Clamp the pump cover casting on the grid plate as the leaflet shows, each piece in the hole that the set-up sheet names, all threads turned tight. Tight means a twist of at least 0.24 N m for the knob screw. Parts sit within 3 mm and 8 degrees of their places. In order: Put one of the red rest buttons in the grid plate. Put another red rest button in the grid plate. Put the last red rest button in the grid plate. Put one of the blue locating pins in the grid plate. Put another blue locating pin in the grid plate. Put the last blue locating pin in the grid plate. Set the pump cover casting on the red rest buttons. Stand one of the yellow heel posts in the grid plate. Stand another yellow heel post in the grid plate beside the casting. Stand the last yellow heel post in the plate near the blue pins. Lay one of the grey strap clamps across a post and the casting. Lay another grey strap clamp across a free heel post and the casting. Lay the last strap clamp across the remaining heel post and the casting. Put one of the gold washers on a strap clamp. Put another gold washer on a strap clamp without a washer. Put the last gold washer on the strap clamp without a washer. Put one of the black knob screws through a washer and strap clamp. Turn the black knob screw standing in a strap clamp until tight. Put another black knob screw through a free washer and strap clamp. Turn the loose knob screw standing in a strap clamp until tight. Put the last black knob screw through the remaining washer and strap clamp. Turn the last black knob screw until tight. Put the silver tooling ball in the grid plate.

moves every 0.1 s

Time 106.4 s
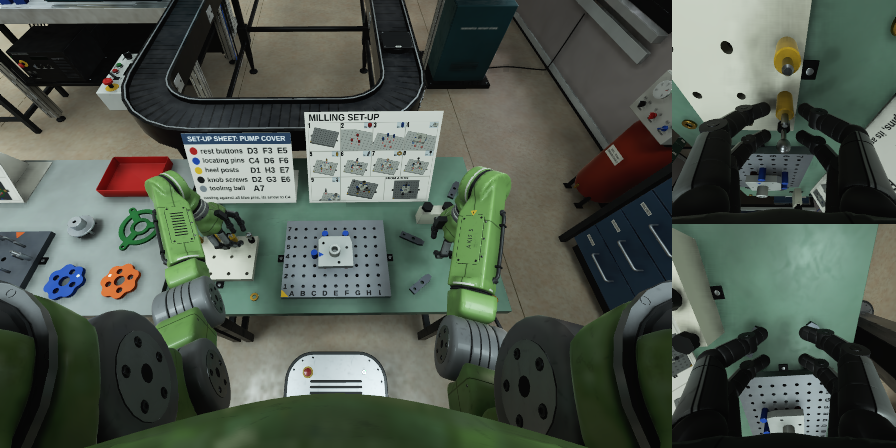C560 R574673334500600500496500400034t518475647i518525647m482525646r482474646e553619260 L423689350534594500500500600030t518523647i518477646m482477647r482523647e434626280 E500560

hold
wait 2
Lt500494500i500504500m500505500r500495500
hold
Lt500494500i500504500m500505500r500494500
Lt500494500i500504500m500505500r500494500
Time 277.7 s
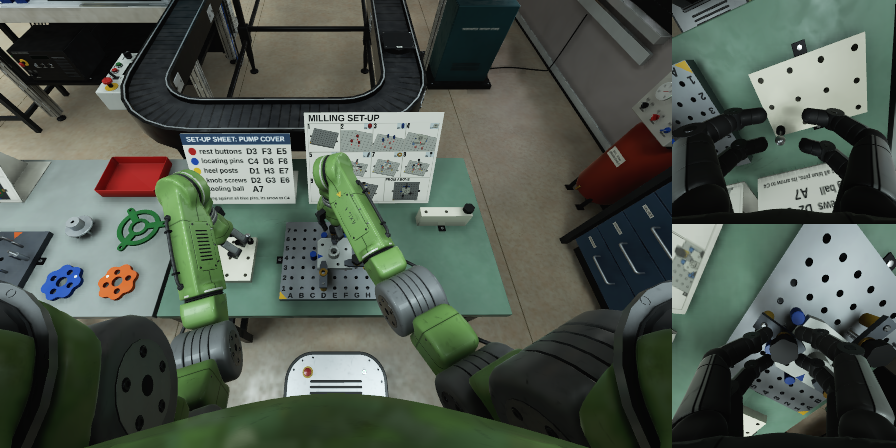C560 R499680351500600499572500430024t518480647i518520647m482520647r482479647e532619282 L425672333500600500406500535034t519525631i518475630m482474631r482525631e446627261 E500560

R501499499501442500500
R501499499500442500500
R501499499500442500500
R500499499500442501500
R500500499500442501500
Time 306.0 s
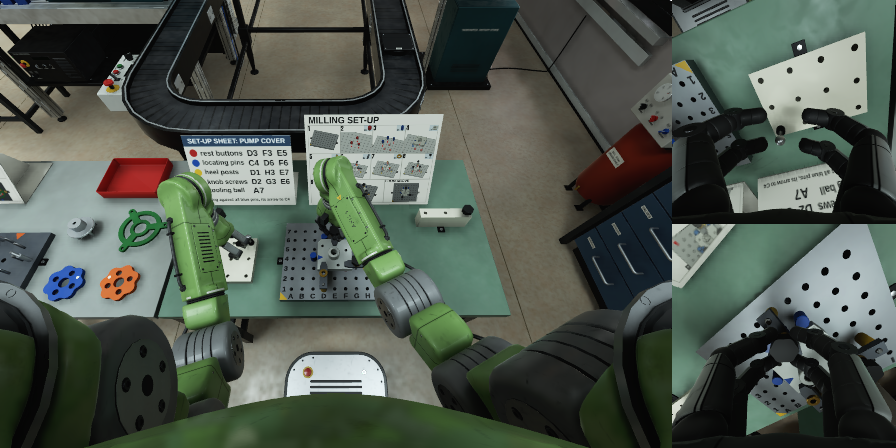C560 R499682351500600500581500441013t519485647i518514647m482514647r482486647e532624281 L425674333500600500406500535034t519525631i518475630m482474631r482525631e446630261 E500560

Rt500507497i500491496m500490496r500509496
Rt500512495i500485493m500485493r500515493
Rm500485493
R501499499501504500500
R501498499501523500500
R501498499500543500500m500486494r500514494
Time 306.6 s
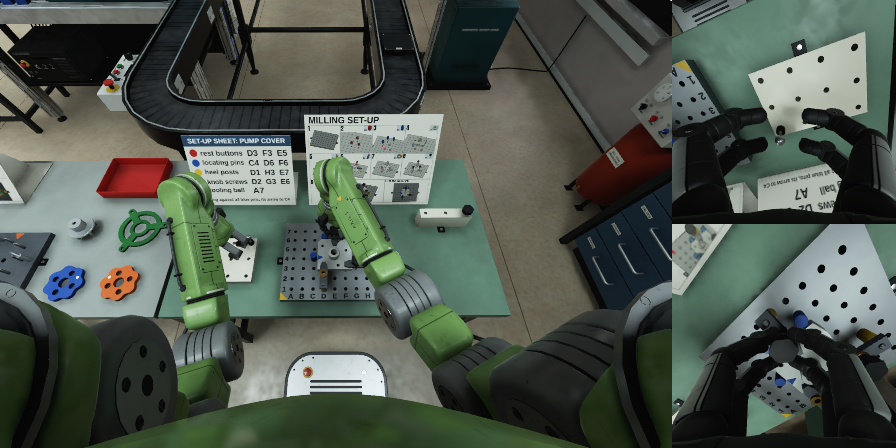C560 R499682351500600500572500430006t519489646i518511645m482512646r482488646e532624281 L425674333500600500406500535034t519525631i518475630m482474631r482525631e446629261 E500560

R500498499500553500500t499509496i500487494m500485493
R500498499500555500500t499511495i500485493m500483492r500517492
R501498499500556500500t499512495i500483492m500481491r500519491
R501498499500555500500t499513494i500482491m500481491r500519491
R501498499500555500500
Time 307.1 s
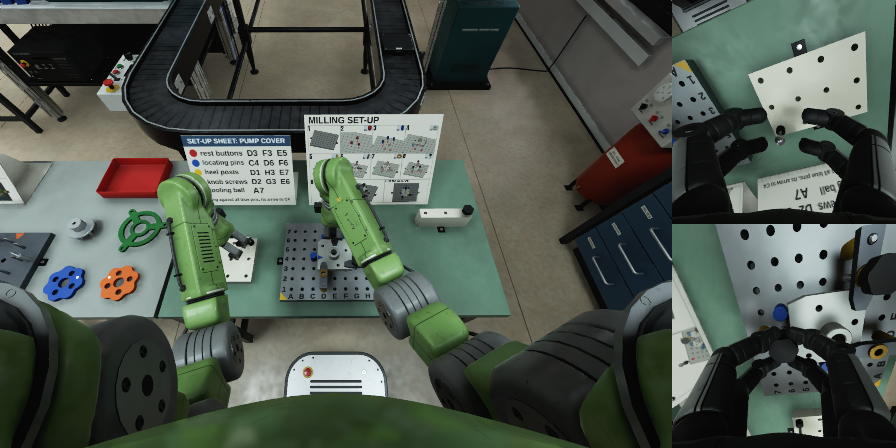C560 R499682351500600500480500402005t519490645i518511645m482511645r482489646e532627281 L425674333500600500406500535034t519525631i518475630m482474631r482525631e446629261 E500560

R501498499500555500500
R501498499500556500500
R501498499500556500500
R501498499500555500500t499507497i500488495m500487495r500512495
R501498499500555500500
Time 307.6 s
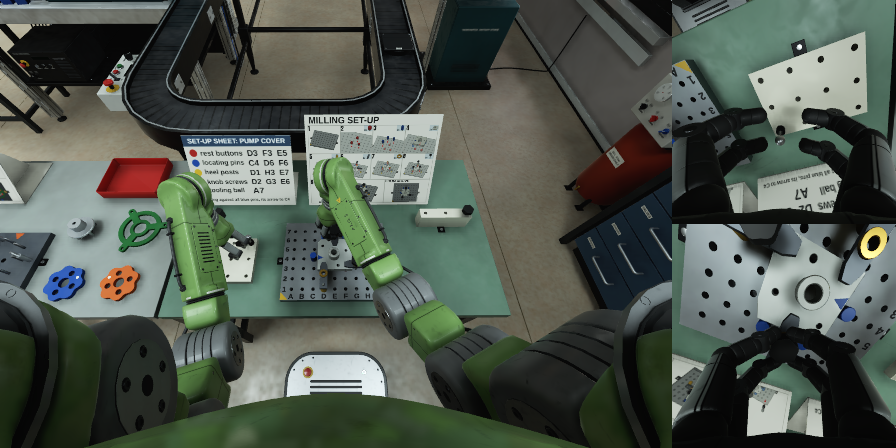C560 R499682351500600500406500465004t519490645i518510645m482511645r482490645e532629281 L425674333500600500406500535034t519525631i518475630m482474631r482525631e446629260 E500560

R501498499500556500500t499508496m500486494r500513494
R501498499500556500500t499510495i500486493m500484492r500515493
R501498499500556500500t499512495i500484492m500482491r500516492
R501498499500552500500i500483492m500481491r500517492
R501498499500534500500t499513494m500480491
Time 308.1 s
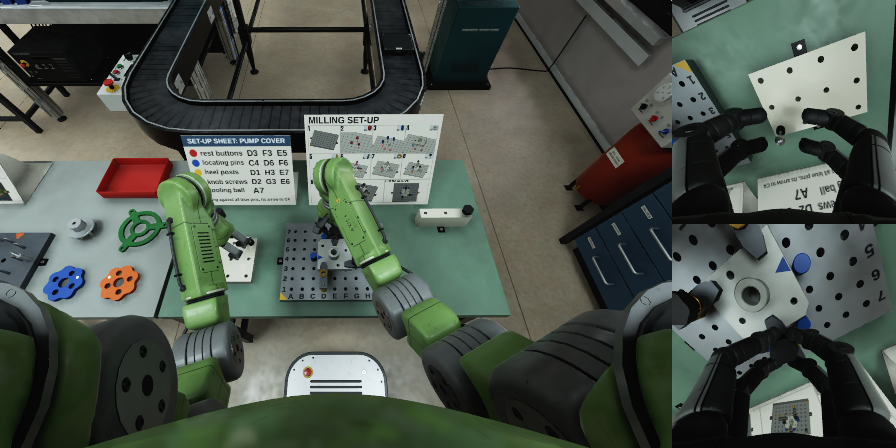C560 R499682351500600500414500552003t519489645i518509645m482511646r482492645e532631282 L425674333500600500406500535034t519525631i518475630m482474631r482525631e446629261 E500560

R501498499500514500500
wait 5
R501497499
hold
hold
Rt500507497i500492496m500490496r500508496
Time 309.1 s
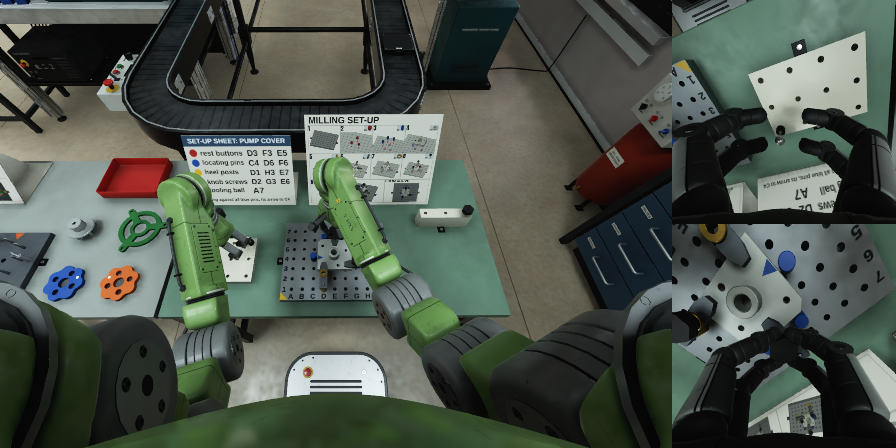C560 R499682351500600500425500566003t519489646i518508645m482511646r482492645e532631282 L425674333500600500406500535034t519525631i518475630m482474631r482525631e446629260 E500560

Rt500501500i500499500m500500501r500501500
Rt500499500i500501500m500501500r500499500
Rt500498500i500502500m500501500r500498500
Rt500498499i500503499m500502499r500497499
Rt500497500i500504500m500502500r500496500
R501496499t499490500i500513501m500510500r500487501
R501493499t499487500i500519501m500514500r500480501
R501482499t499491500i500521501r500478501
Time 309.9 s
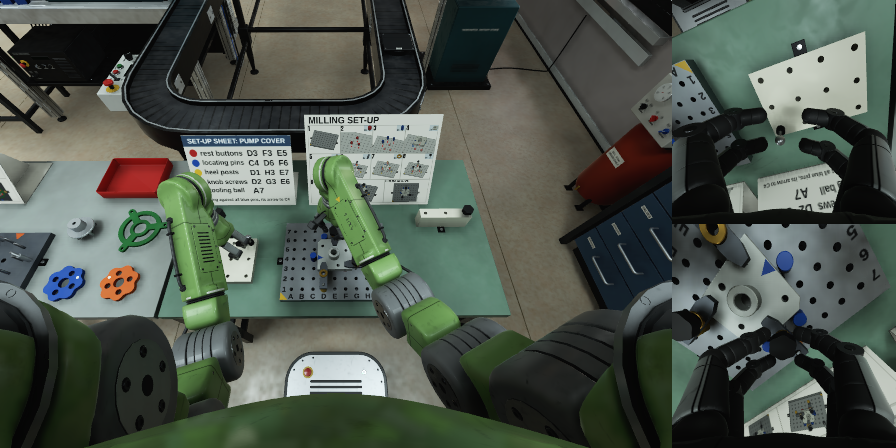C560 R499680351500600500426500567029t518476646i518522646m482523646r482478646e532630282 L425674333500600500406500535034t519525631i518475630m482474631r482525631e446630261 E500560

R505473498500500500500i500511500m500506500r500488500
R519465502500490500500t500500501i500501501m500501501r500499501
R536466505499478500500r500504501
R551479508499468500500m500499500
R561494510499462500500i500498500m500499500
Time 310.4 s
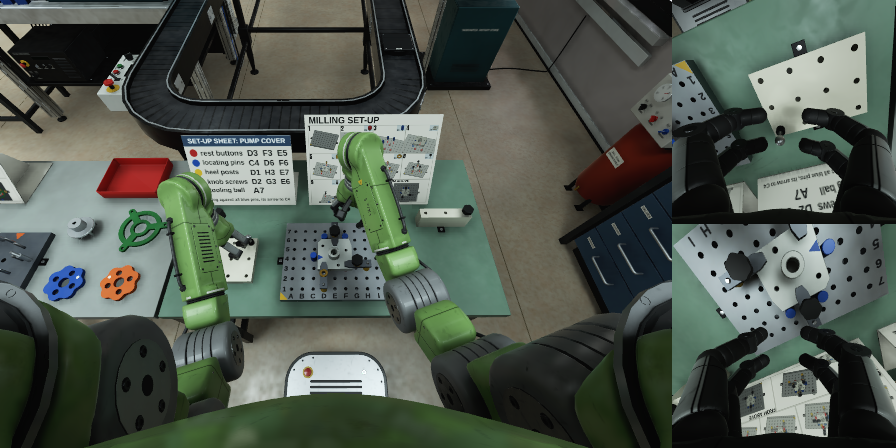C560 R512666354499600500410499545035t518475647i518526647m482526647r482474647e537626283 L425674333500600500406500535034t519525631i518475630m482474631r482525631e446630261 E500560

R566502510500460499500
R566503510500459499500
R565503510500459499500
R564502511500459499500
R564503511500459499500
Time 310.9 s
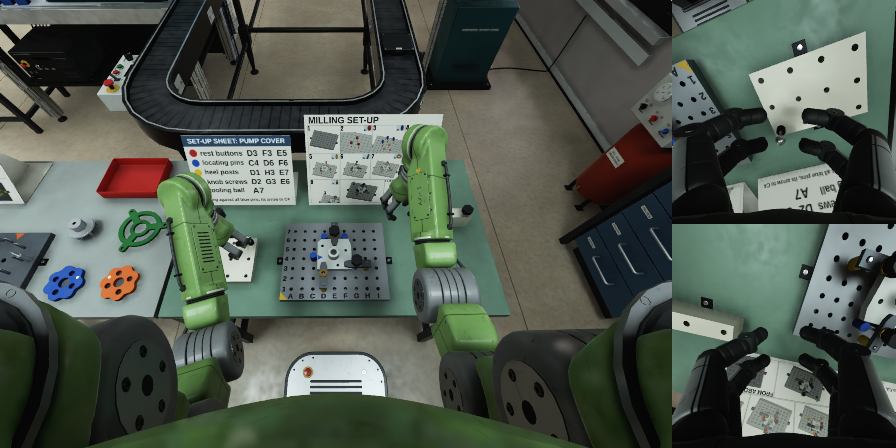C560 R546667360499600500404499472035t518475647i518526647m482525647r482475647e548623284 L425674333500600500406500535034t519525631i518475630m482474631r482525631e446630261 E500560

R565503510500459499500
R565502511501459499500
R565502511501459499500
R565502510501459499500
R564503510500460499500
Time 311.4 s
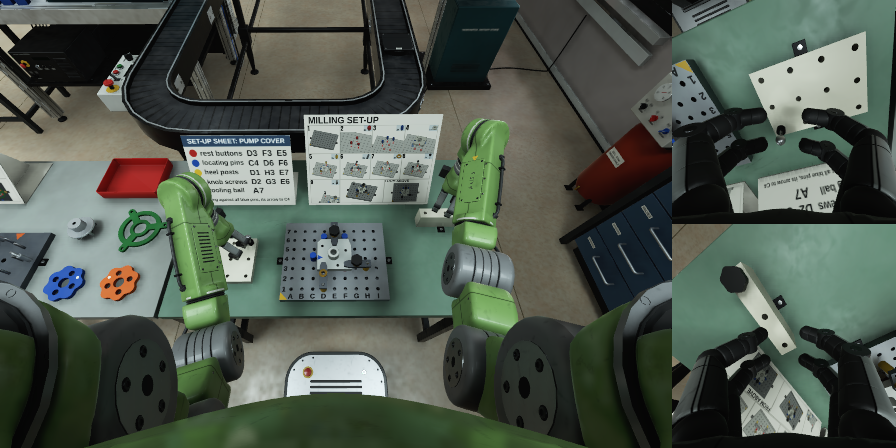C560 R584669366499600500456499410035t518475647i518526647m482525647r482475647e561616291 L425674333500600500406500535034t519525631i518475630m482474631r482525631e445630261 E500560

R563506511500460499500
R558510510501462500500
R539519506501475500500e520489512 Le500501501
R519527502501488499500e510499506
R505526500e502505502
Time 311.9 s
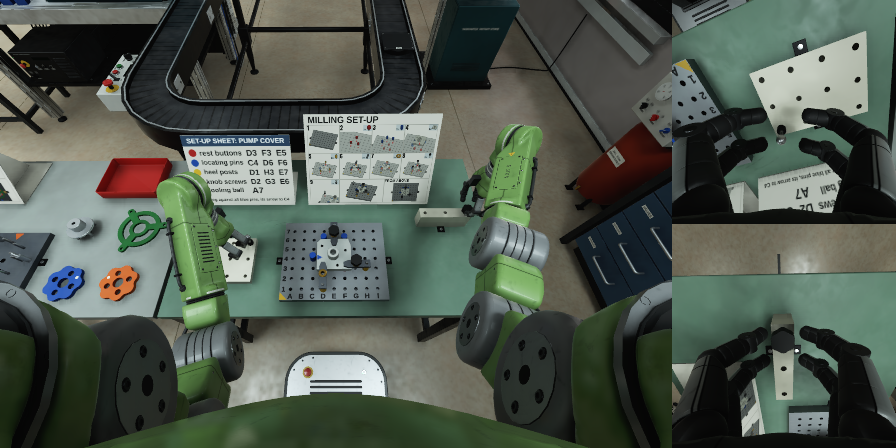C560 R605677369499600499500499400035t518475647i518526647m482525647r482475647e573609300 L425674333500600500406500535034t519525631i518475630m482474631r482525631e445630260 E500560

R500518499502499499500e500505501
R498509499e499503500
Re499502500
hold
hold
hold
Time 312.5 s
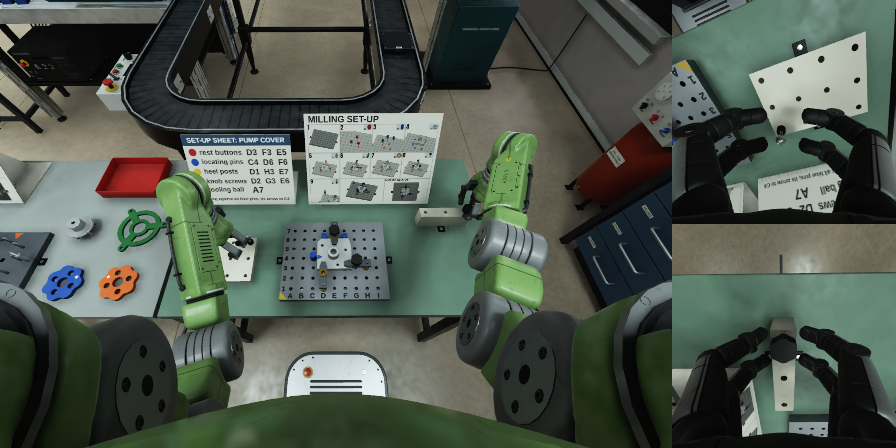C560 R605682370500600500501500400035t518475647i518526647m482525647r482475647e573610300 L425673333500600500406500535034t519525631i518475630m482474631r482525631e445629261 E500560

hold
R499499499
R498499499
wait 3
Rt500505500i500495500m500495500r500506500
hold
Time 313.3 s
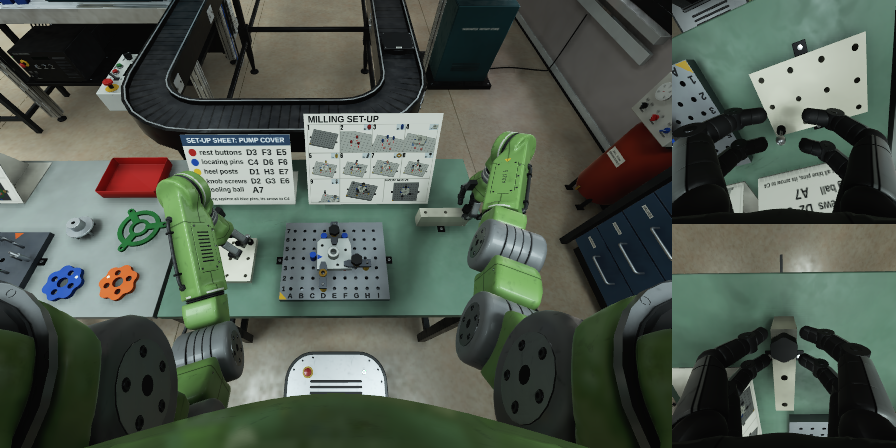C560 R605682370500600500501500400034t518475647i518525647m482525647r482475647e573610299 L425673333500600500406500535034t519525631i518475630m482474631r482525631e445629261 E500560

Rt500506500i500495500m500495500r500506500
Rt500506500i500495500m500495500r500506500
Rt500505500i500495500m500495500r500506500
Rt500505500i500495500m500495500r500506500
Rt500505500i500495500m500495500r500506500
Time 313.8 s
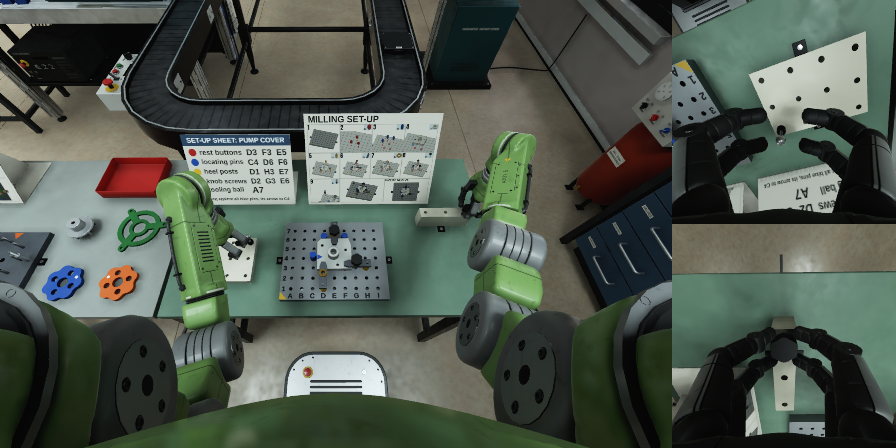C560 R605682370500600500501500400018t518484647i518518647m482517647r482484647e573610299 L425673333500600500406500535034t519525631i518475630m482474631r482525631e445629261 E500560

Rt500505500i500495500m500495500r500506500
Rt500503500i500495500m500494500r500504499
Rt500504498i500495498m500495498r500506497
Rt500509496i500488495m500487495r500513494
Rt500514493i500481491m500481490r500520490
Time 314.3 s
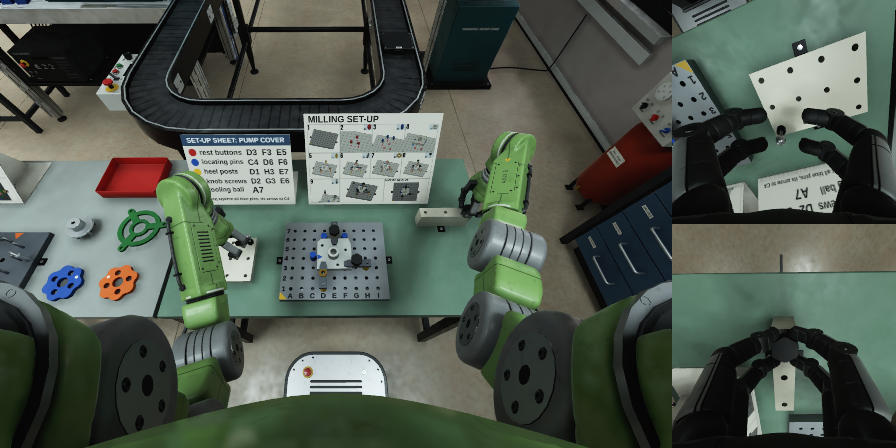C560 R605682370500600500501500400009t518488646i518514647m482514647r482488647e573610299 L425673333500600500406500535034t519525631i518475630m482474631r482525631e445629261 E500560

R500493499i500481490m500480490r500521490
R500481499i500481491r500520491
R499465499m500482492
R499450498
R496441497499498500500r500519491
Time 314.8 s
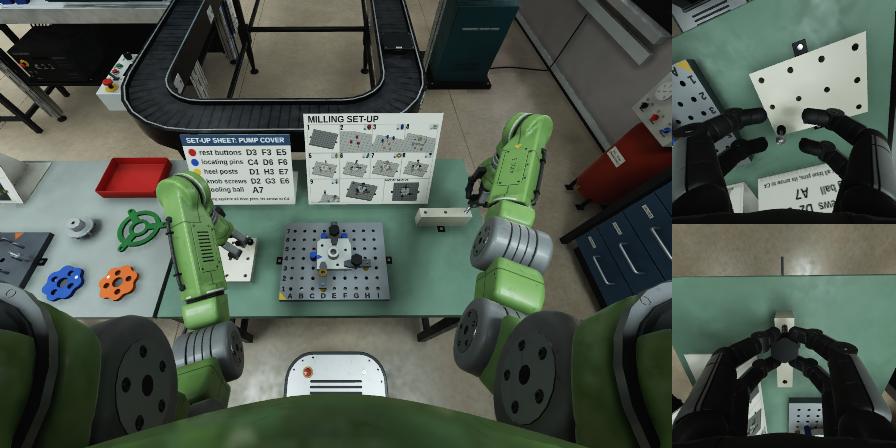C560 R605665369500600501502501400007t519489646i518513646m482512646r482489646e573606298 L425673333500600500406500535034t519525631i518475630m482474631r482525631e445629261 E500560

R492440495499495500500
R480450491499487500500
R463466483499476500500
R450483477499467501500
R444497474499463501500
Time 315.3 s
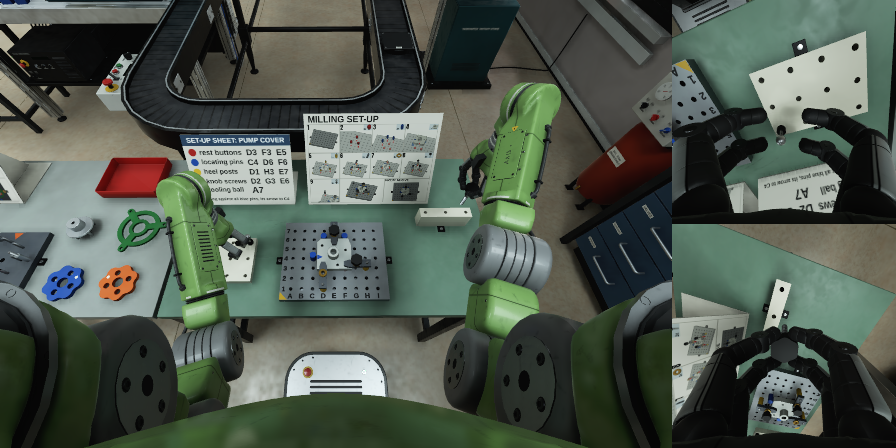C560 R591647363501600501533501406007t519489646i518513646m482512646r482489646e565600291 L425673333500600500406500535034t519525631i518475630m482474631r482525631e445629261 E500560

R442504473498462500500
R443507473498462500500
R443507474499462501500e478512473 Le500499501
R443507474499462501500e480516475
R444507474499462500500
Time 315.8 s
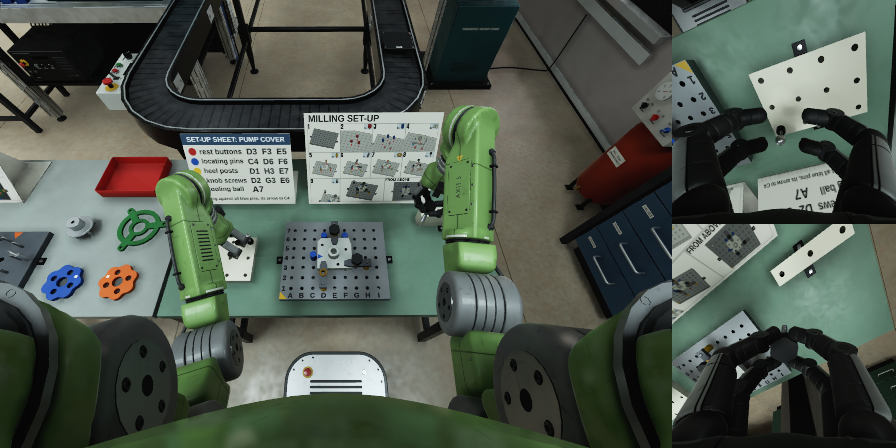C560 R558649349501600501589500454007t519489646i518513646m482511646r482490646e552605276 L425672333500600500406500535034t519525631i518475630m482474631r482525631e446628261 E500560

R443507473499462501500
R443507473499462501500m501485493
R443507473499462501500
R444507473499462500500
R444507473499462500500
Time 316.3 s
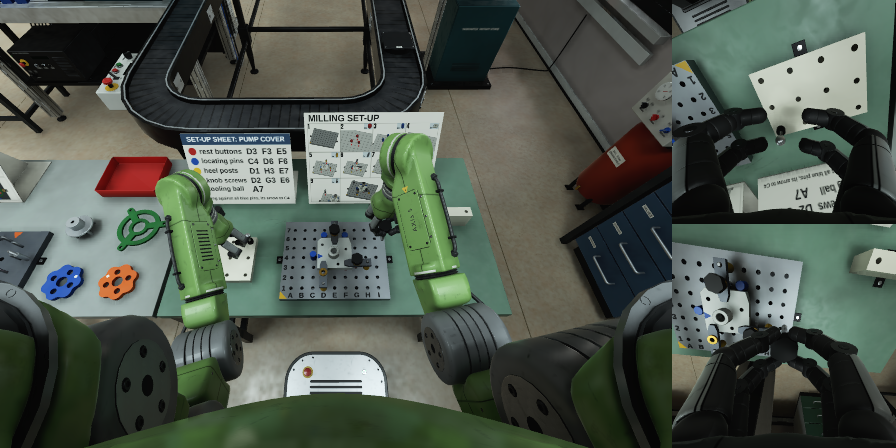C560 R529653336501600501598499522007t519489646i518513646m482511646r482490646e545606263 L425672333500600500406500535034t519525631i518475630m482474631r482525631e446628261 E500560

R444507473499462501500
R444507473499462501500
R444507474499462501500
R445507474499463501500
R452506477499467501500
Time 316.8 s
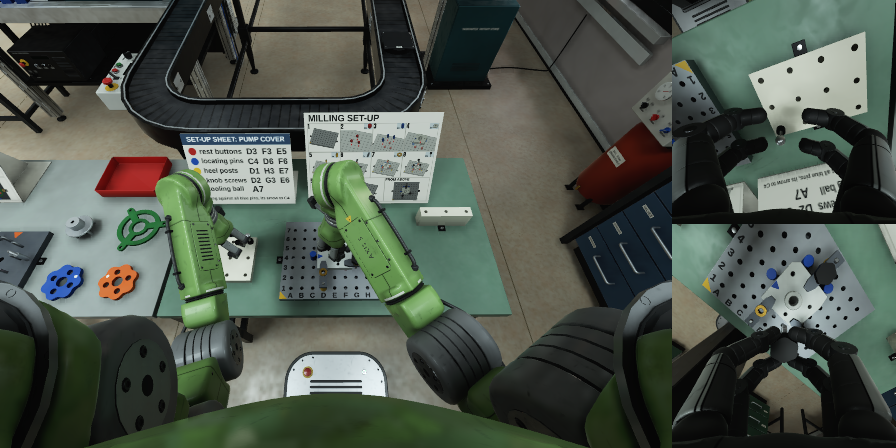C560 R502656325501600500567499574007t519489646i518513646m482511646r482490646e540607259 L425672333500600500406500535034t519525631i518475630m482474631r482525631e446628261 E500560

R462505481500474501500
R475503487500483501500i501482492m501485493r501518492
Ri501482492m501485493r501518492
R499500497i501482492m501485493r501518492
Ri501482492m501485493r501518492
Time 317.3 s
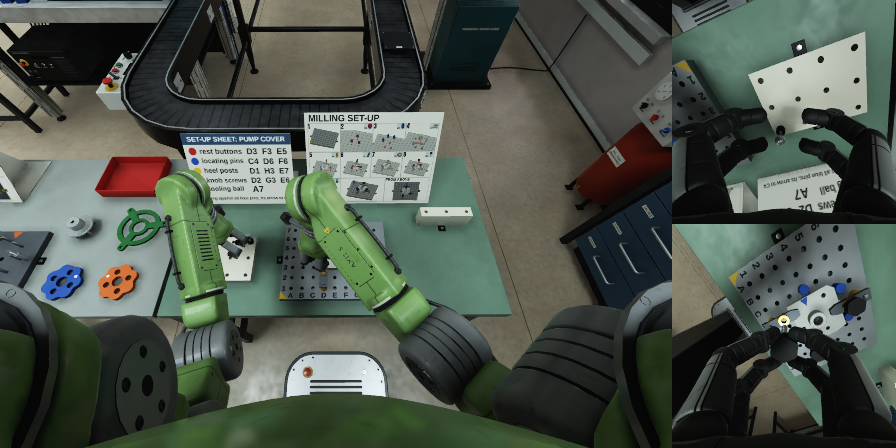C560 R491657319501600500545499589007t519489646i518513646m482511646r482490646e538607259 L425672333500600500406500535034t519525631i518475630m482474631r482525631e446628261 E500560

R501499499500500501500i501481492m501485493r501518492
Ri501481492m501485493r501518492
Ri501481492m501485493r501518492
Rt498512494i501481491m502485493r502517492
Ri502481491m502485493r502517492
R501500499i502481491m502485493r502517492
Ri502481492m502485493r502517492
Ri502481492m502485493r502517492
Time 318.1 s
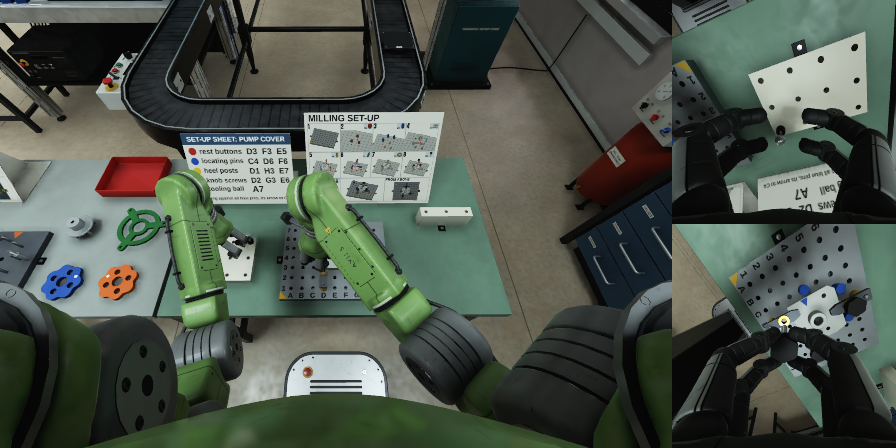C560 R491657319500600500545500589008t519489646i518513646m482511646r482490646e538607259 L425672333500600500406500535034t519525631i518475630m482474631r482525631e446628261 E500560

Ri502481492m502485493r502517492
Ri502481491m502485493r502517492
Ri502481491m502485493r502517492
Ri502481491m502485493r502517492
Ri502481491m502485493r502517492
Ri502481491m502485493r502517492
Ri502481491m502485493r502517492
Ri502481491m502485493r502517492
Ri502481491m502485493r502517492
R501501498i502481491m502485493r502517492
R501508498i502481491m502485493r502517492
R501515498i502481491m502485493r502517492
R501516499i502481491m502485493r502517492
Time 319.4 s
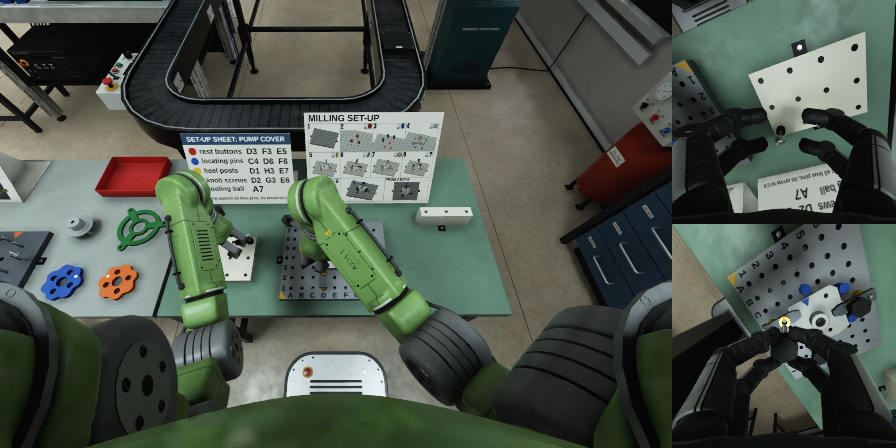C560 R491661319500600500545500589007t519489646i518513646m482511646r482490646e538609259 L425672333500600500406500535034t519525631i518475630m482474631r482525631e446628261 E500560

R501515499i502481491m502485493r502517492
R501512499i502481491m502485493r502517492
R501508499i502481491m502485493r502517492
R501506499i502481491m502485493r502517492
R501506499i502481491m502485493r502517492
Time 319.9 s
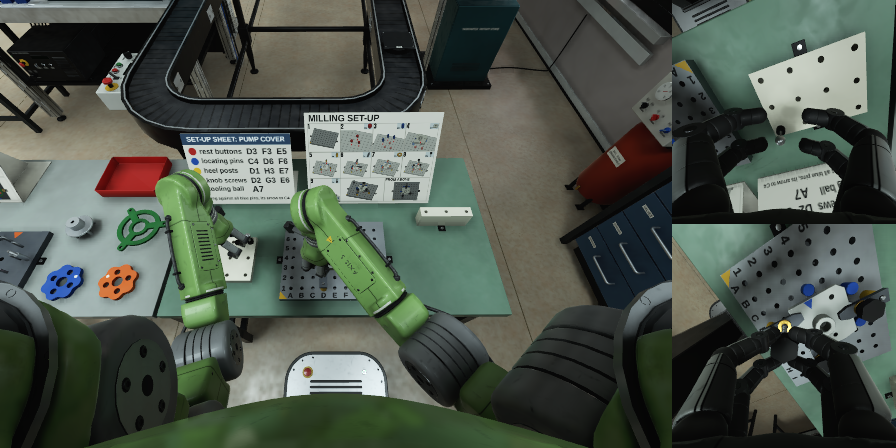C560 R491667319500600500545500589007t519489646i518513646m482511646r482490646e539612259 L425672333500600500406500535034t519525631i518475630m482474631r482525631e446628261 E500560

R501504499i502481491m502485493r502517492
Ri502481491m502485493r502517492
Ri502481491m502485493r502517492
Ri502481491m502485493r502517492
R500500499i502481491m502485493r502517492
R500505499i502481491m502485493r502517492
R501510499i502481491m503485493r502517492
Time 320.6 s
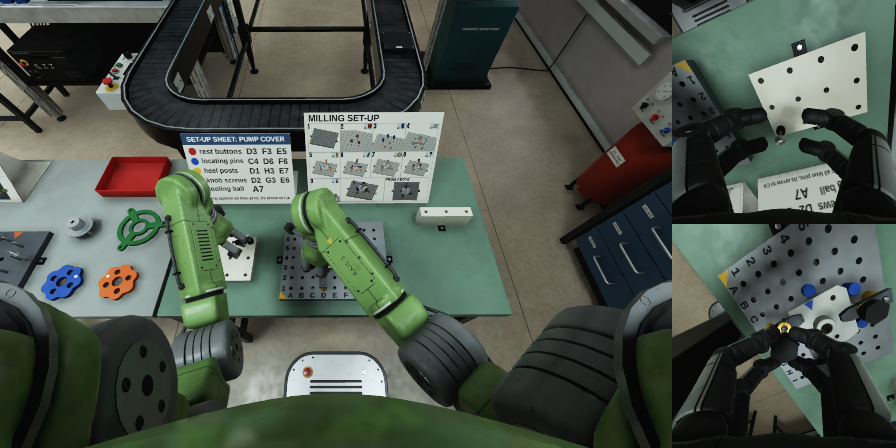C560 R491669319500600500545500589007t519489646i518513646m482511646r482490646e539613259 L425672333500600500406500535034t519525631i518475630m482474631r482525631e446628261 E500560

R501513499i502481491m503485493r503517492
R501514499i503481491m503485493r503517492
R501513499i503481491m503485493r503517492
R501511499i503481491m503485494r503517492
R501508499i503481491m503485494r503517492
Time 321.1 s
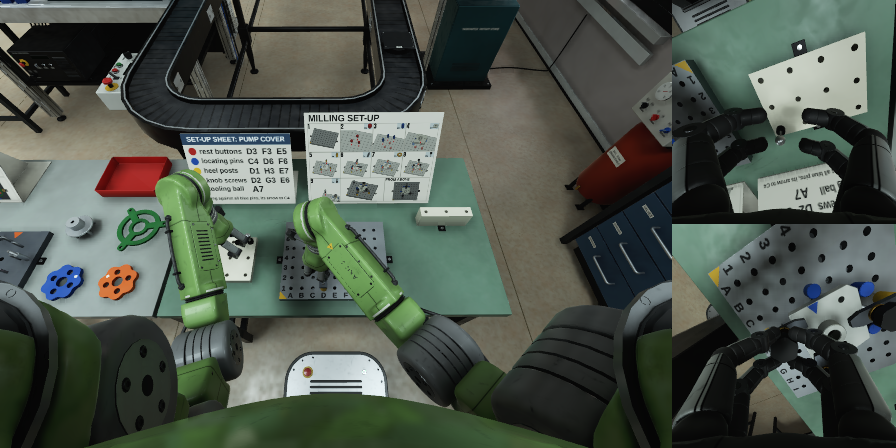C560 R491676319500600500545500589007t519489646i518513646m482511646r482490646e539616258 L425672333500600500406500535034t519525631i518475630m482474631r482525631e446628261 E500560

R500505499i503481491m503485493r503517492
R500504499i503481491m503485493r503517492
R501504499i503481491m503485493r503517492
Ri503481491m503485493r503517492
Ri503481491m503485493r503517492
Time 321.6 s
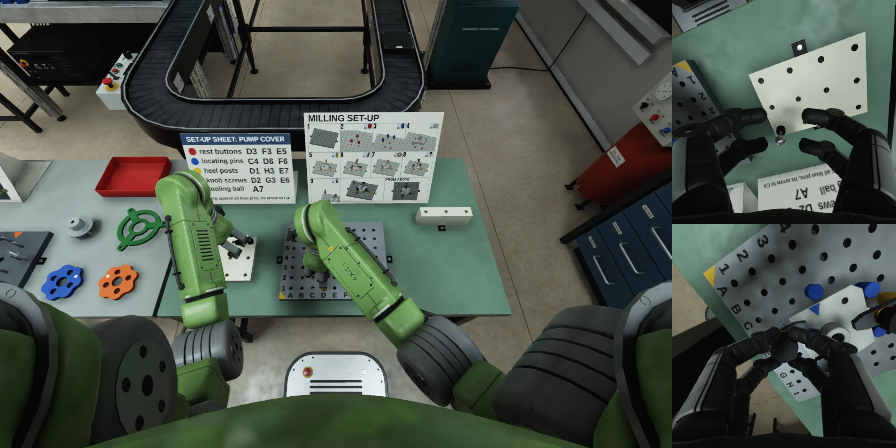C560 R491679319500600500545500589007t519489646i518513646m482511646r482490646e539617259 L425672333500600500406500535034t519525631i518475630m482474631r482525631e446628261 E500560

Ri503481491m503485493r503517492
Ri503481491m503485493r503517492
R500501499500504500500i503480490m503484492r503518491
R500501499500524500500t498513494i503480490m503483492r503519491
R500500499500545500500i503480490m503483492r503519491
R500501499500555500500i503480490m503483492r503518491
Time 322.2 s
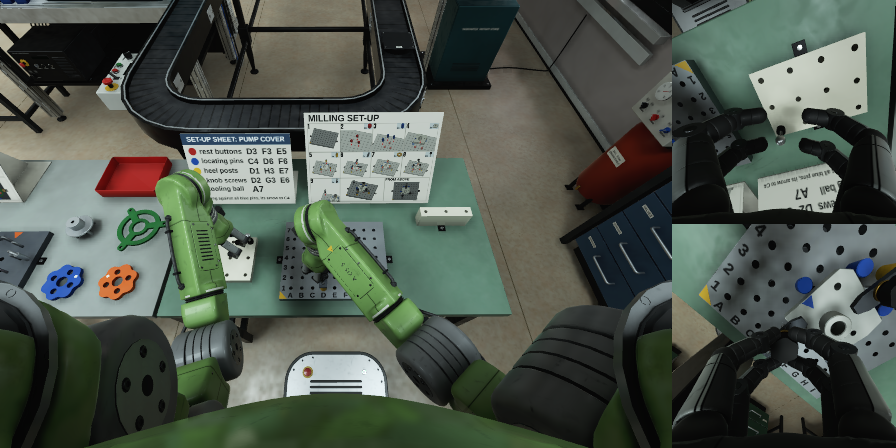C560 R491679319500600500572500569007t519489646i518513646m482511646r482490646e538618259 L425672333500600500406500535034t519525631i518475630m482474631r482525631e446628262 E500560

R501501500500558500500i503480490m503483492r503518491
R501500500500558500500i503480490m503483492r503518491
R501500500500558500500i503480490m503483492r503518491
R501501500500558500500i503480490m503483492r503518491
R501501500500558500500i503480490m503483492r503518491
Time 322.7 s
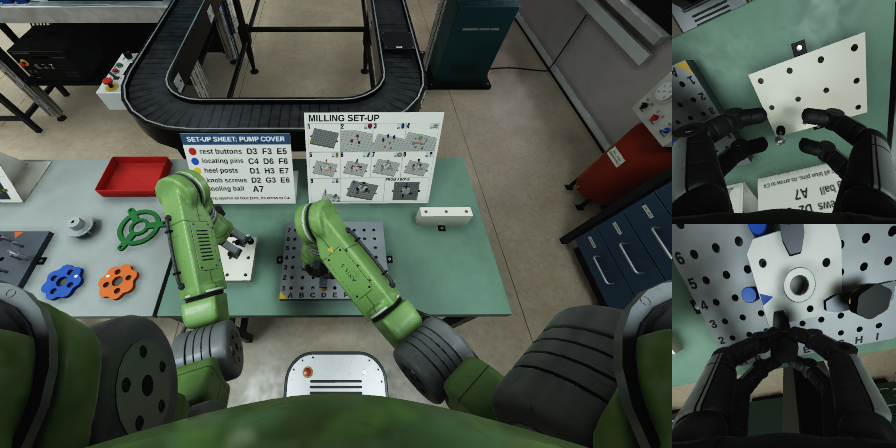C560 R491679319500600500596500470007t519489646i518512645m482511646r482490646e539623259 L425672333500600500406500535034t519525631i518475630m482474631r482525631e446628262 E500560

R502500500500558499500i503480490m503483492r503518491
R502500500500558499500i503480490m503483492r503518491
R502501500500558500500i503480490m503483492r503519491
R502500500500557500500i503480490m503483492r503518491
R502500499500557500500i503480490m503483492r503518491
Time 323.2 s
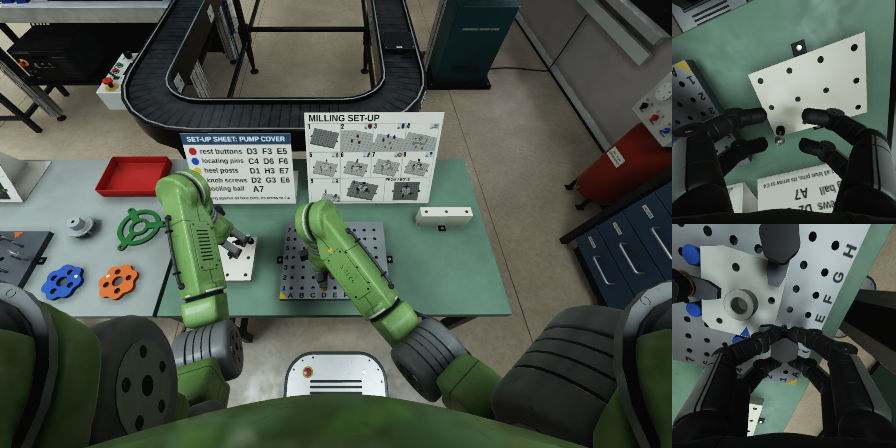C560 R491679320500600500521500402007t518489646i518512645m482511646r482490646e538627260 L425673333500600500406500535034t519525631i518475630m482474631r482525631e446628262 E500560

R502501499500558500500i503480490m503483492r503518491
R503501499500558500500i503480490m503483492r503518491
R503500499500558500500i503480490m503483492r503518491
R502500498500558500500i503480490m503483492r503518491
R502500498500558500500i503480490m503483492r503518491
